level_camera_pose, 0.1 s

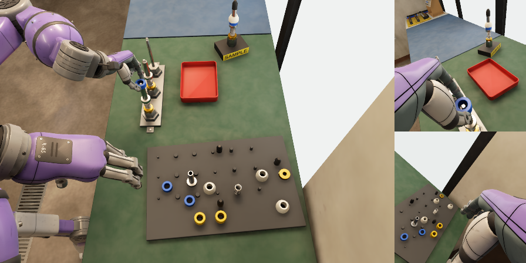R -175 424 174, 0 100 0, 98 0 18, 96, tips 15 -12 123, 21 106 124, 4 106 125, -13 107 122. L -190 623 538, 34 94 -6, -17 0 -99, 14, tips 15 -27 124, 15 -66 126, 6 -45 64, -10 -42 57. Base. Camera 806, -3 86 51, 100 4 0
R456606293500600500598500518096t500500500i500500500m500500500r500500500 L452656385534594494483500401014t500500500i500500500m500500500r500500500 B500500500

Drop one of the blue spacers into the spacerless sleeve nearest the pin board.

L452661385534594494483500401000t500492498i501508498r500501501
